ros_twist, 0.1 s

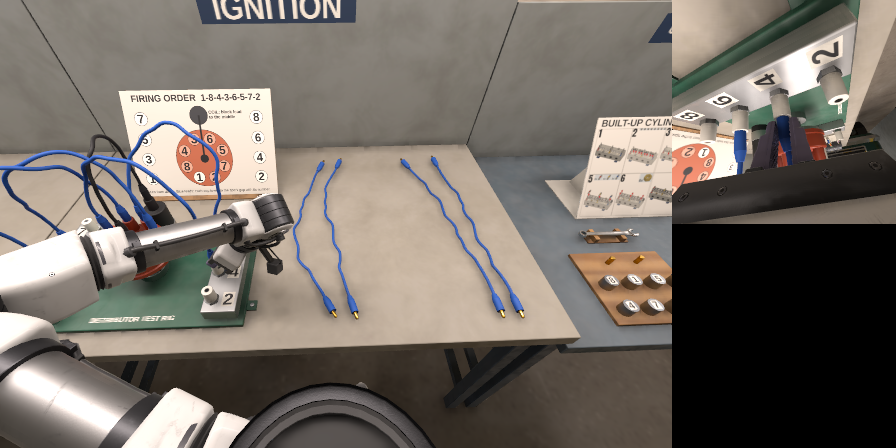R 651 247 101, 17 66 -73, -97 25 0, 15. Base. Head -2 47. Camera 250 -2 632, 68 -2 -73, -3 -100 0

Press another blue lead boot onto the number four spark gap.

twist: {linear: {x: 0.000, y: 0.000, z: 0.000}, angular: {x: 0.00, y: 0.00, z: 0.00}}
gripper: {position: 0.028}
cmd_vel: {linear: {x: 0.000, y: 0.000}, angular: {z: 0.00}}
head: {pan: 0.00, tilt: 0.00}
